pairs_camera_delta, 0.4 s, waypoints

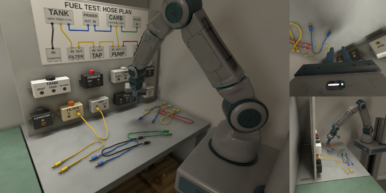R -57 27 966, -9 69 72, -99 -2 -11, 25. Camera 509, 4 -93 -37

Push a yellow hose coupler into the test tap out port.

position x=+106 y=-4 z=+48 rotation rx=-4.0 ry=+20.4 rz=+8.4
